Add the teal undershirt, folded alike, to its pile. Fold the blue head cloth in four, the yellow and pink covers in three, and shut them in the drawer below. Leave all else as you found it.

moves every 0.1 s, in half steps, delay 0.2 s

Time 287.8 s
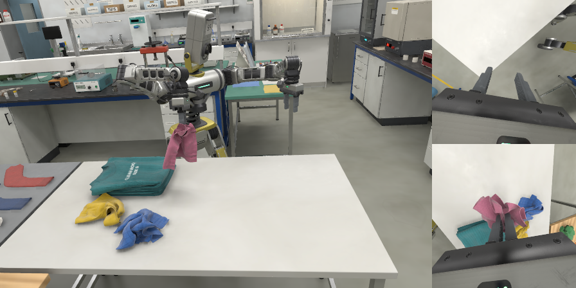C525 R459622536497597474490474404007e399573588 L580632598499600500451500587050e571601666

R500538500e500540500 L500538500e500538500
R500538500e500540500 L500538500e500538500
R500540500e500540500 L500540500e500540500
R500538500e500540500 L500538500e500540500
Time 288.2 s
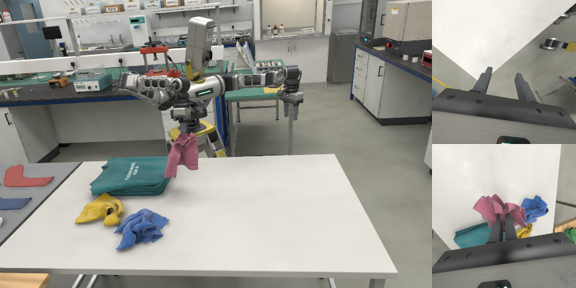C525 R459632536497597474490474404007e399582588 L579642598499600500451500587050e571611666

R500538500e500540500 L500540500e500540500
R500538500e500540500 L500538500e500538500
R500540500e500540500 L500538500e500538500
R500536500e500538502 L500536500e498538500
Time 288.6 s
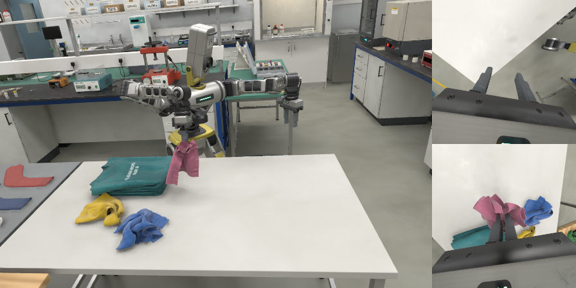C525 R459640536497597474490474404007e399590588 L580651598499600500451500587050e571620666

R500528500e502536502 L500528500e496534497
Re502520502
L500502500
hold
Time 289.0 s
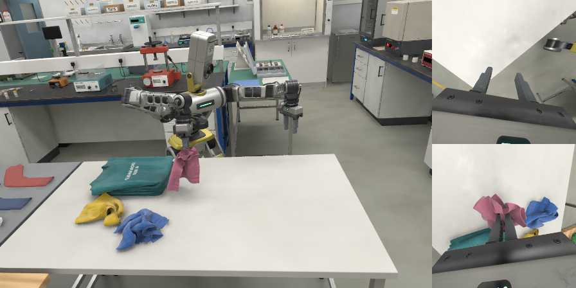C525 R459648536497597474490474404007e399600589 L580658598499600500451500587050e571628665

hold
R500504500
hold
hold
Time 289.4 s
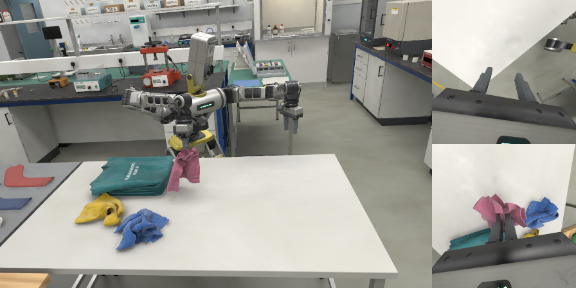C525 R459648536497597474490474404007e399599589 L580658598499600500451500587050e571628665

hold
hold
hold
hold
